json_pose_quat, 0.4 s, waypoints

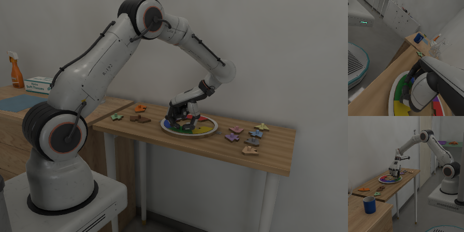R 610 -24 21, -1 5 -100, -24 97 5, 0, tips 24 50 154, 26 79 156, 10 64 89, -14 61 79, -31 60 72. Base. Camera -297 -545 469, 80 49 -35, 53 -85 2
{"arm": {"position": [0.610, -0.024, 0.021], "rotation": [0.002, 0.119, -0.993, -0.026], "gripper": 0.000, "thumb": [0.024, 0.050, 0.154], "index": [0.026, 0.079, 0.156], "middle": [0.010, 0.064, 0.089], "ring": [-0.014, 0.061, 0.079], "little": [-0.031, 0.060, 0.072]}, "base": [0.000, 0.000, 0.000]}

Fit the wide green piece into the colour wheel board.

{"arm": {"position": [0.610, -0.025, 0.019], "rotation": [0.001, 0.119, -0.993, -0.012], "gripper": 0.001, "thumb": [0.025, 0.055, 0.152], "index": [0.027, 0.074, 0.154], "ring": [-0.014, 0.061, 0.080]}}
